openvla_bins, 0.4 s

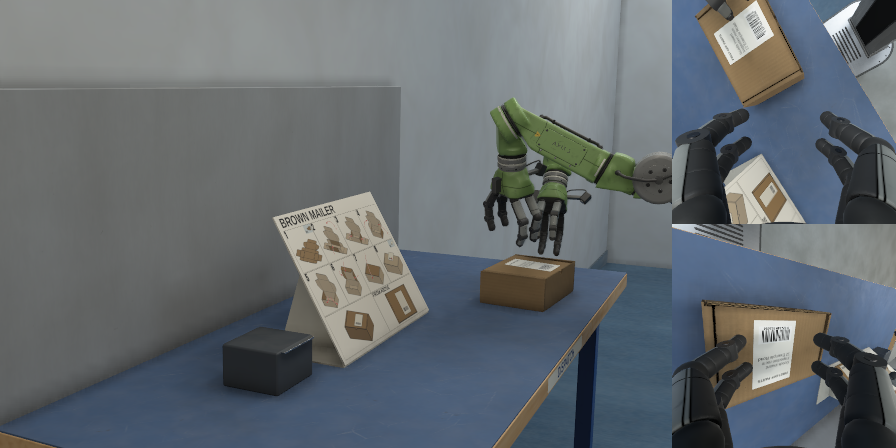R 510 42 2009, -22 91 -36, -32 -42 -85, 75, tips 19 -50 146, 18 41 147, -18 41 147, -18 -47 147. L 385 14 1815, 9 90 43, 46 34 -82, 79, tips 18 48 146, 18 -47 147, -18 -47 147, -18 47 146. Base. Camera 1350, 0 -99 -17

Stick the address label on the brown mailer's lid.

147 98 182 137 135 124 161 128 130 128 128 128 128 128 128 128 128 129 128 128 128 128 128 128 128 160 128 128 128 128 128 128 128 128 128 128 128 128 128 128 128
